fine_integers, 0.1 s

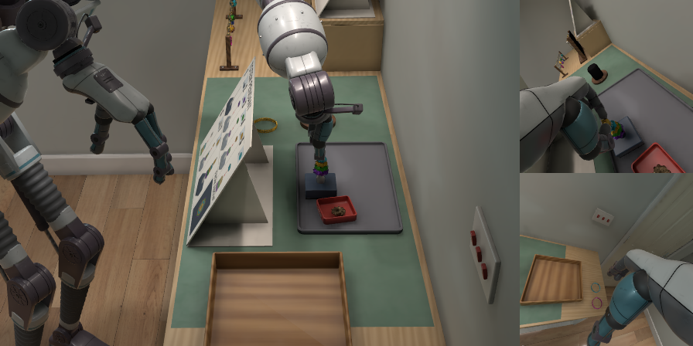R 729 -329 420, 0 0 -100, 100 0 0, 119, tips 21 -14 152, 30 130 154, 6 130 155. L 782 261 115, 0 0 -100, 47 -88 0, 3, tips 24 -42 134, 26 -75 136, 9 -55 92. Base. Camera 1518 -1172 1150, -44 70 -56, 85 52 -2
72946,-32903,41958,22212,22215,-25,11900,2131,-1357,15192,2993,12959,15360,575,13028,15451,78157,26063,11489,-30445,-7646,-68,260,2417,-4179,13367,2649,-7475,13582,895,-5483,9224,0,0,0

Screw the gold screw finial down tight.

72941,-32896,41961,22211,22215,-25,11900,2125,-1353,15192,2996,12954,15362,572,13023,15453,78180,26058,11477,-30511,-7380,-69,197,2417,-4079,13367,2649,-7475,13482,895,-5485,9236,-8,-1,-2
